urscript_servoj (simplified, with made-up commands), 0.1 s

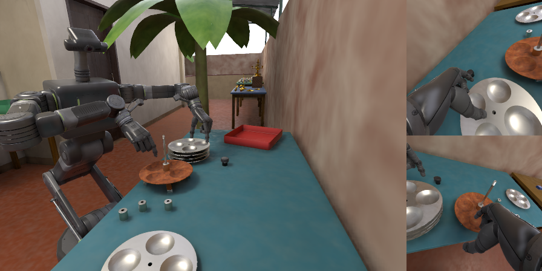R joints 93 26 -85 119 -133 86 -75, 481 10 93, 3 30 -95, 99 -13 -1, 47, tips 15 4 125, 15 89 126, 6 44 74, -10 40 66, -21 39 59. L joints 98 61 -86 105 73 -57 47, 565 236 103, -3 -21 -98, -99 11 0, 57, tips 15 2 125, 15 -95 126, 6 -44 74, -10 -40 66, -21 -39 59. Torso joints 175. Base. Camera 1149 -514 407, -57 76 -30, 81 59 -3
right: servoj([1.6286, 0.4624, -1.4757, 2.0832, -2.3222, 1.5065, -1.3031])
right: rq_move(130)
right: set_thumb([0.015, 0.004, 0.125])
right: set_index([0.015, 0.089, 0.126])
right: set_middle([0.006, 0.044, 0.074])
right: set_ring([-0.010, 0.040, 0.066])
right: set_little([-0.021, 0.039, 0.059])
left: servoj([1.7148, 1.0612, -1.5073, 1.8401, 1.2763, -0.9953, 0.8171])
left: rq_move(105)
left: set_thumb([0.015, 0.002, 0.125])
left: set_index([0.015, -0.095, 0.126])
left: set_middle([0.006, -0.044, 0.074])
left: set_ring([-0.010, -0.040, 0.066])
left: set_little([-0.021, -0.039, 0.059])
set_torso([0.175])
set_base([0.000, 0.000, 0.0000])

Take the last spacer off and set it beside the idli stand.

right: servoj([1.6138, 0.5711, -1.4559, 2.0868, -2.3019, 1.3954, -1.3957])
right: rq_move(151)
right: set_thumb([0.015, 0.009, 0.125])
right: set_index([0.015, 0.084, 0.126])
right: set_ring([-0.011, 0.040, 0.066])
left: servoj([1.7033, 0.9594, -1.5082, 1.8378, 1.1634, -1.0345, 0.9893])
